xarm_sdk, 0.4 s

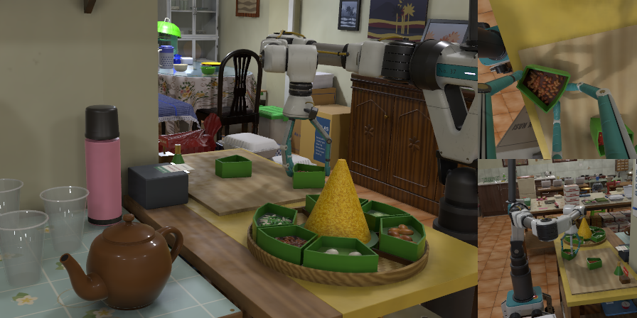R 384 -257 48, 0 -1 -100, 71 -70 1, 73, tips 0 -82 198, 21 11 200, -20 11 200. Base. Camera 1340 880 463, -54 -80 -25, -83 56 3
arm.set_servo_cartesian([383.5, -256.6, 47.7, 179.7, 0.3, 45.5])
arm.set_gripper_position(353)
arm.move_thumb(0.0, -81.9, 197.8)
arm.move_index(20.7, 10.7, 200.3)
arm.move_middle(-20.4, 10.7, 199.8)
base.move(0.0, 0.0, 0.0)

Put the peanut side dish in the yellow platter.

arm.set_servo_cartesian([383.7, -256.2, 61.3, 179.8, 0.3, 45.6])
arm.set_gripper_position(281)
arm.move_thumb(0.0, -67.5, 200.5)
arm.move_index(8.2, -3.0, 194.9)
arm.move_middle(-6.1, -3.6, 194.3)
